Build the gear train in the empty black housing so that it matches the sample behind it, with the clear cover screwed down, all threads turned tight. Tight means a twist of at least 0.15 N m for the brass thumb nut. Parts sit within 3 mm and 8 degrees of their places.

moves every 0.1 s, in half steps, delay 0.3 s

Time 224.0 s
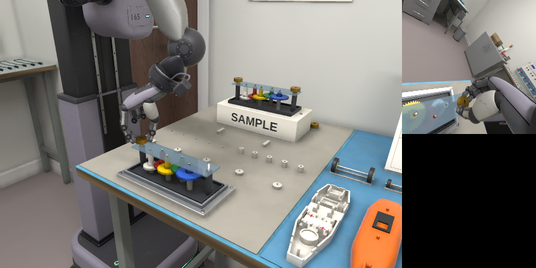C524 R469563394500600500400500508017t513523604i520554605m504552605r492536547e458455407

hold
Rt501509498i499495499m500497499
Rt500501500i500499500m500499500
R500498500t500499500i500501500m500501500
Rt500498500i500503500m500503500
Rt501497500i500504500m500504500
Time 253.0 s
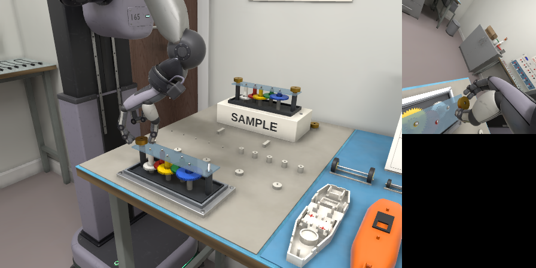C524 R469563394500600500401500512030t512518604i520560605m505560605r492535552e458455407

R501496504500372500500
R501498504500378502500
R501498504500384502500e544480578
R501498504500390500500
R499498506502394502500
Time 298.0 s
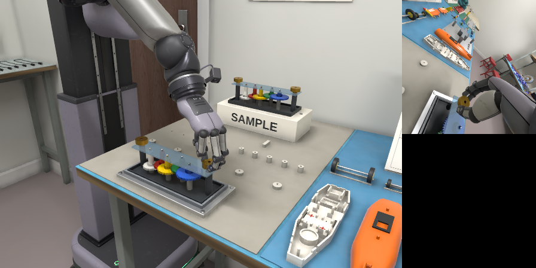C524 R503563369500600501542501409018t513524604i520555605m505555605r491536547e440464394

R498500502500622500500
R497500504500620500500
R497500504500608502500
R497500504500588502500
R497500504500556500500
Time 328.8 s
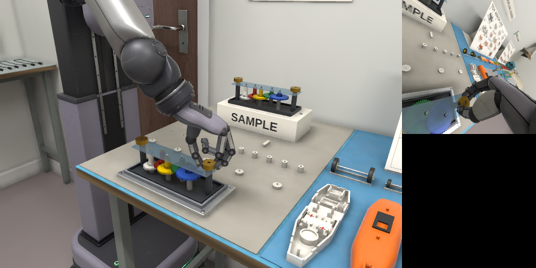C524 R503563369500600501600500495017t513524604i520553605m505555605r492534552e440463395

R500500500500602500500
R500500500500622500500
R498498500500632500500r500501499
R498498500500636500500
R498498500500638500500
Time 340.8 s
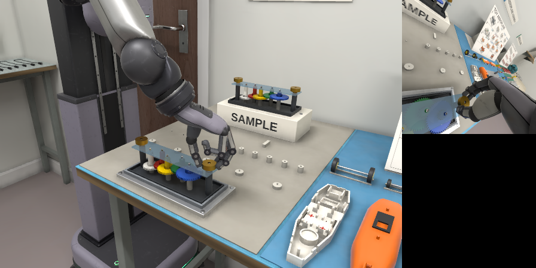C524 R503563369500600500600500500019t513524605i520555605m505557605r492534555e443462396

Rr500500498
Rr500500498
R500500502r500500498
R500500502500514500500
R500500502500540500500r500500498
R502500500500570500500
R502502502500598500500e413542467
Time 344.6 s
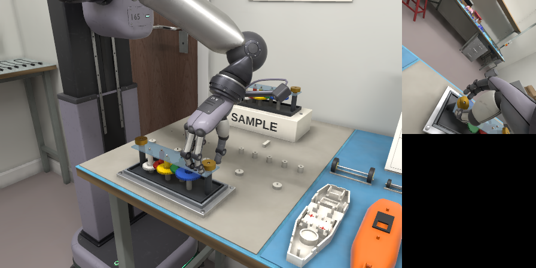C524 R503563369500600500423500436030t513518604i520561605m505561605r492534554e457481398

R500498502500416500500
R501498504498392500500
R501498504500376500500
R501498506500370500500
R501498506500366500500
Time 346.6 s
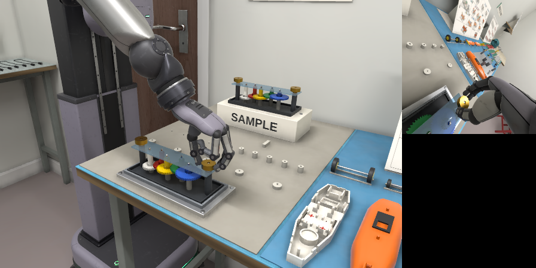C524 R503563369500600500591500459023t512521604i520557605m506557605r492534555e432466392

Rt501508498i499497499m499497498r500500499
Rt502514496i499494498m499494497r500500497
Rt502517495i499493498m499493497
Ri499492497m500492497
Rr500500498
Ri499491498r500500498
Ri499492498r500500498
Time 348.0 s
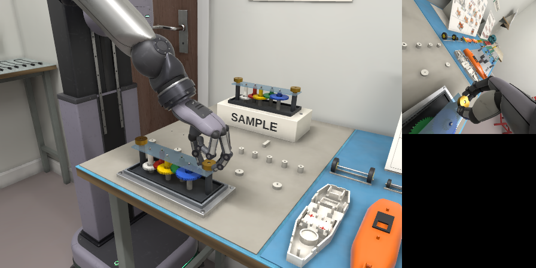C524 R503563369500600500586500449018t512524604i520554605m505554605r492534549e429468391

R500500500498626500500
R500498500498626502500m500493498r500501499
R500498500500626502500e584528520
R500498502500624502500
R500500502500610500500
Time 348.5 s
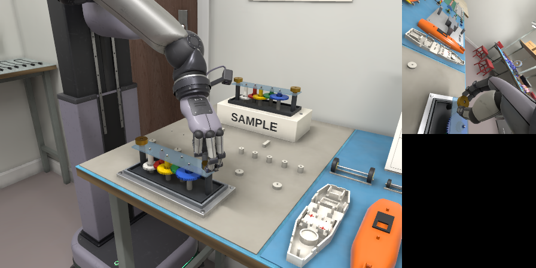C524 R503563369501600501523500403018t512523604i520554605m505554605r492535547e438473391

R499500504500592500500
R499500504500562500500
hold
hold
Rt505516495
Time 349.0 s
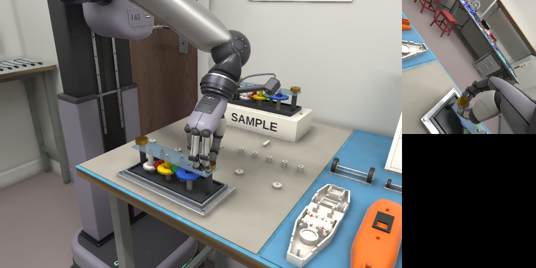C524 R503563369500600500443500418018t511523604i520554605m506554605r492536547e453479396

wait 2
R498498502t503509498i499496499m499496499
Rt500501500i500499500m500499500
Rt500499500i500501500m500501500
Rt500498500i500503500m501503500
Rt500497500i500504500m500504500
Rt500497500i500504500m500504500
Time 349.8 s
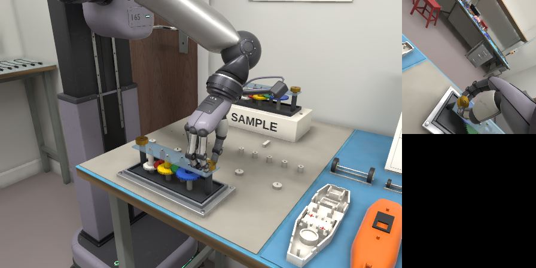C524 R503563369500600500432500427019t510522604i520554605m505554605r492536547e455480396

Rm500503500
Rt501499500i500502500m500503500r500499502
Rr500499504
Rt502500500i500501500r500498507
Ri500501500r500499506
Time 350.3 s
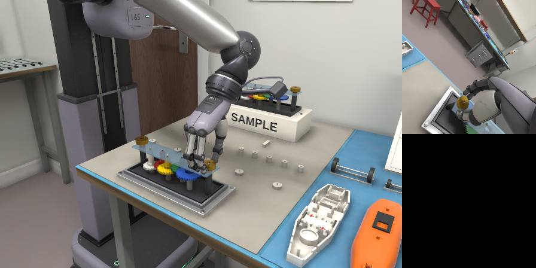C524 R503563369500600500432500427028t510518604i520559605m506559605r492536547e455480396

Rr500499505
R500498502500490500500
R502498502500470500500
R500496502500446500500
R500496502498422500500
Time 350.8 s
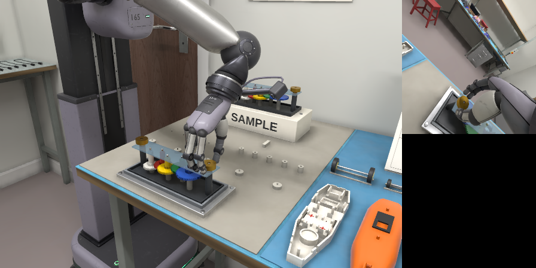C524 R503563369500600500432500427029t512519604i520560605m506561605r492533554e455480396

R499496504498410500500
R501498504500414500500
R501498506500434500500
R501498504500462500500
hold
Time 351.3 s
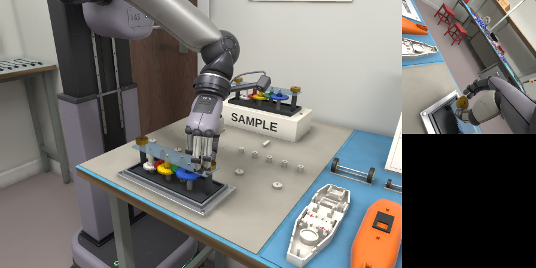C524 R503563369500600500472500404029t512519604i520560605m506561605r492533555e449476394

hold
Rt501504500i500496500m499495500
R500498502500500500500
Rt500504500i500496500m500495500
Rt500499500i500496500m500495500
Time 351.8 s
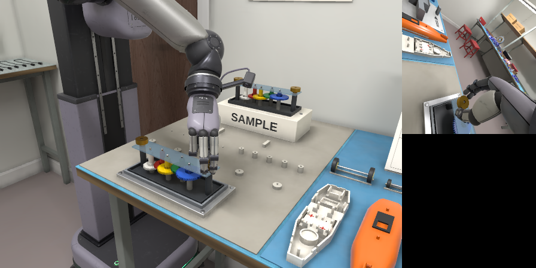C524 R503563369500600500494500400029t512519604i520560605m506561605r492533555e443474393

Ri500496500m500495500
Ri500496500m500497500
Ri500495500m500500499
Rt500504500i499499500m500498499
Rt501511498i499497499m500495498r500501498
Rt502518496i498494498m500492497r500500497
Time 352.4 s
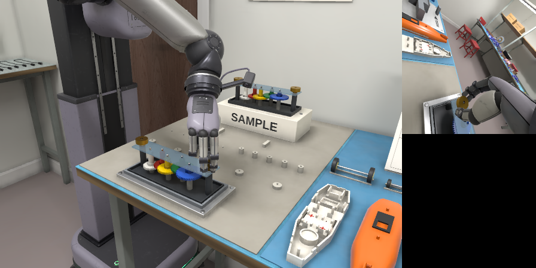C524 R503563369500600500494500400021t512519604i520553605m505553606r492533555e443474393

Rt501515496
Rt501511497i499495498m500494498r500500498
Rr500500498
R500500502m499494498r500500498
R500500502500508500500r500500498
R500500502500526500500
R500500502500548500500r500500498
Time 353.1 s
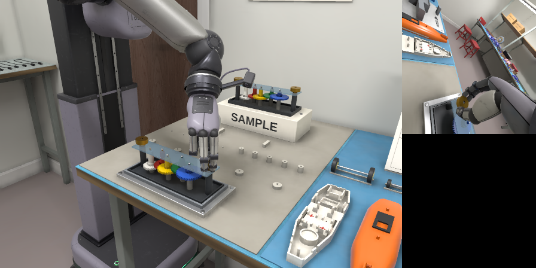C524 R503563369500600500494500400019t512521604i520553605m506553605r492534551e443474393

R500500502500570500500
R500500502500584500500
R499498504500592500500t503512497m500493497r500501499
R497498504500594502500t504512497
R497500504500596502500t505513497m500492497r500501499
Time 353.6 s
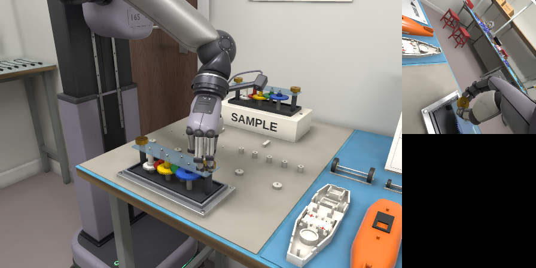C524 R503563369500600500466500406018t511521604i520552605m505553605r492534549e448475394

R497500504500590502500t505515496i499496499m499491496r500501499
R499500506500578500500t506516496i499495499m499490496
R499498506500558500500i499496499r500501499
R499498506500534500500
R499498504500516500500
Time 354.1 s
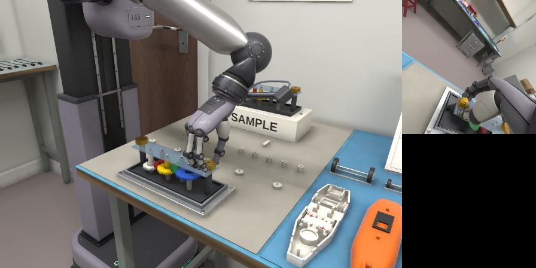C524 R503563369500600500415500447018t509522604i520551604m505553605r492535547e459482398

Rt508515496i499493498m500492497
hold
hold
Rt506512497i499494498m500494497
Rt502505499i499498499m500498499
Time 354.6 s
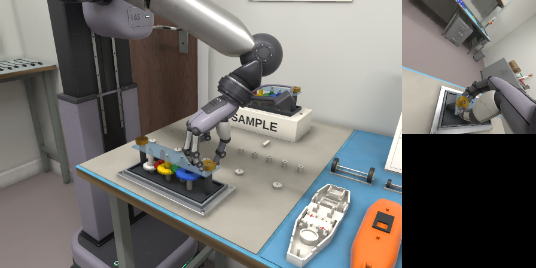C524 R503563369500600500406500466017t510522604i520553605m505552605r492536547e462486400

Rt500499500i500501500m500501500
Rt500498500i500502500m500502500
Rt501497500i500503500m500503500
Rt501496500i500504500m500504500
Rt502496500i500506500m500507500r500499503
Rt502498500r500499504
Rt502500500r500499504
Rm500501500r500499505
Rr500499505
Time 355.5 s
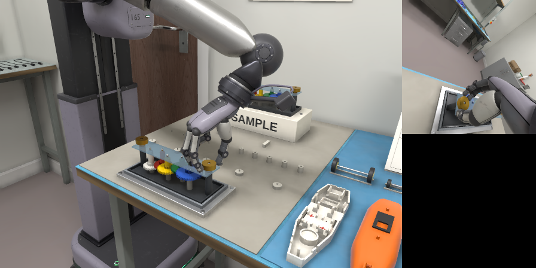C524 R503563369500600500406500466027t510518604i520558605m505557605r492536547e462486400

hold
R500496502500498500500
R500496502500484500500
R500496502498464500500
R500498502498438500500
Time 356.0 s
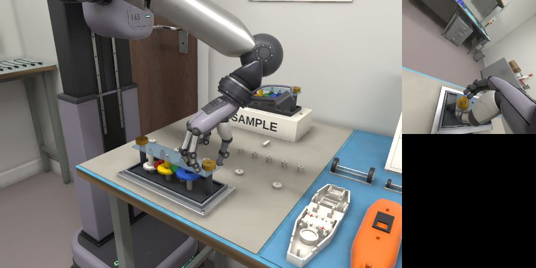C524 R503563369500600500406500466030t512517604i520561605m505561605r492534555e462486400

R500498502500422500500
R501498504500420500500e457468479
R501498504500430500500
R501498504500452500500
hold
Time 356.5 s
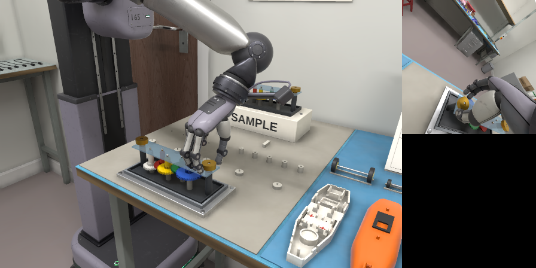C524 R503563369500600500420500440030t512518604i520561605m505561605r492534555e458482398

hold
Rt501502500i500497500m500497500
Rt501504500i500496500m500495500
Ri500496500
Rt500503500i500496500m500495500
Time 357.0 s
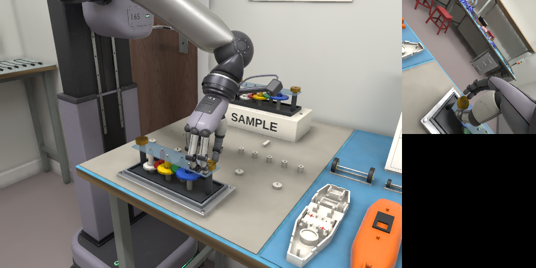C524 R503563369500600500444500417030t512518604i520561605m505561605r492534555e453479396

Rt500498500i500496500m500495500
Ri500496500m500495500
Ri500496500m500500499
Ri500495500m500501499
Ri500495500m500502500
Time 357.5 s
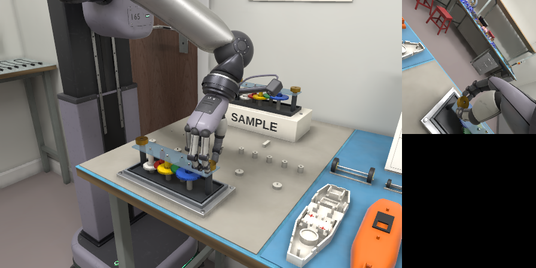C524 R503563369500600500444500417022t513520604i520555605m505554605r492534555e453479396

Rt500503500i499499500m500498500
Rt501508499i499498498m500495499r500500498
hold
Rt500508499i499496499r500500497
Rt500509499i499495499m500496499
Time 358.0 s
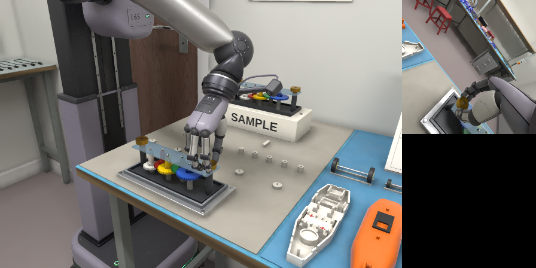C524 R503563369500600500444500417021t513518604i520552606m505553605r492534555e453479396

Rt500510498i499494498m499495498r500500498
Ri499494498r500500498
R500498502500502500500t501512497i499492498m499493498r500500498
R500498502500512500500m500493498r500500498
R500498502500526500500
R500500502500542500500t500512497i499493498r500501498
R499500504500554500500
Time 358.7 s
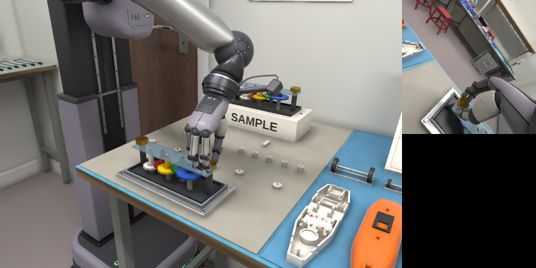C524 R503563369500600500444500417019t513520604i520551605m505552605r492534551e453479396

R499498504500556500500
R499498504500550500500t504513497i499495498m500493497r500501499
R497498504500532500500t506515497i498494498m499491496
Rt507516496m499490496
R499498506500506500500t507517495m499489495r500501499
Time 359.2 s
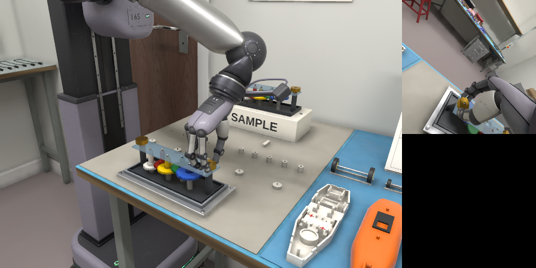C524 R503563369500600500423500437018t509521604i520550605m505552605r492535548e457482398

Ri499494498
Rt508517496
hold
Rt504509498i499497499m499493498
Rt500501500i499500500m500499500
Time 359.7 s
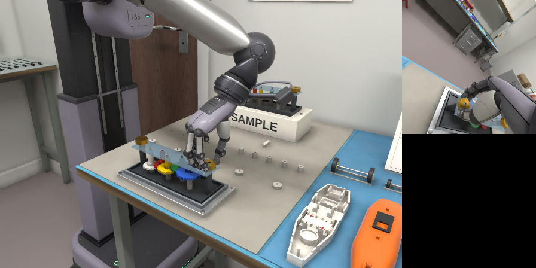C524 R503563369500600500414500448017t509521604i520549605m506553605r492536547e459484399

Rt500499500i500502500m500501500
Rt500497500i500503500m500502500
Rt500496500i500503500m500503500
Rt501493500i500510500m500508499r500499502
Rt502497500i500511500m499508499r500498505
Rt503500500i499510499m499505499r500498505
Ri499504500r500498505
Ri499500500r500499504
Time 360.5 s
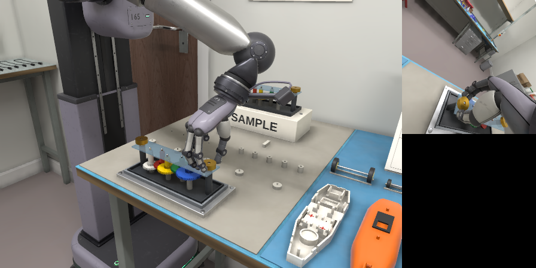C524 R503563369500600500414500449027t509517604i521554605m506557606r492536547e459484399

R500492502t501501500r500500503
R500482502i500499500
R497462506
R489436512r500500501
R482416521
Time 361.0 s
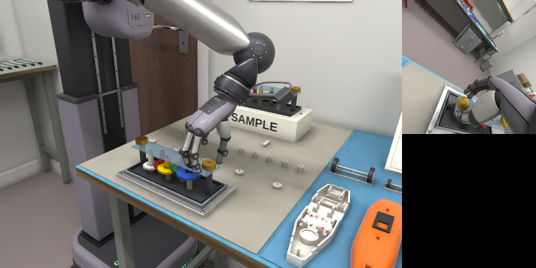C524 R503563369500600500414500449033t512517604i520563605m505562605r492533554e459484399

R473404532
R468400537
R468402539
R471414535
R478434528
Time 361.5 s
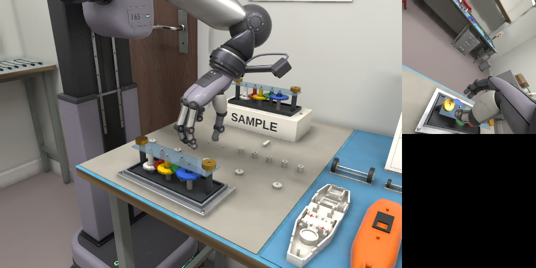C524 R500551371500600500414500448033t512517604i520562605m505562605r492534556e454475397

R486456520
R492476511
hold
R499496504
hold
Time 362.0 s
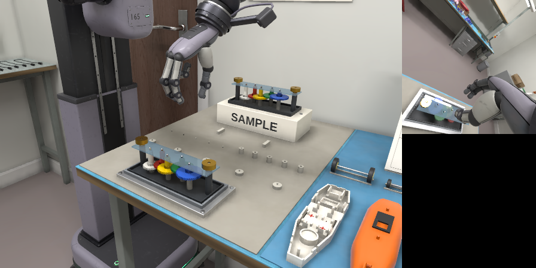C524 R495535378500600500414500448033t512517604i520562605m505562605r492534556e445465396

hold
hold
hold
hold
hold
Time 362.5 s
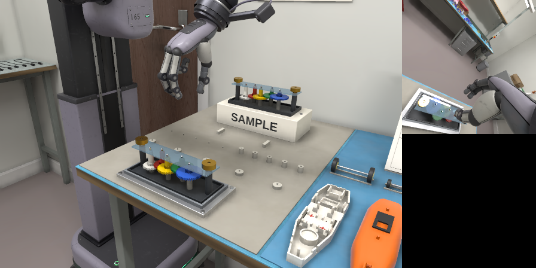C524 R495533378500600500414500449033t512517604i520562605m505562605r492534556e445464396

hold
hold
hold
hold
hold
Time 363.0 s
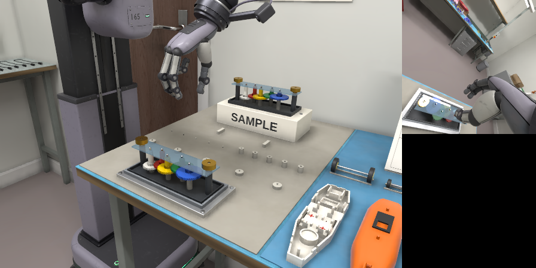C524 R495533378500600500414500449033t512517604i520562605m505562605r492534556e445464396

done
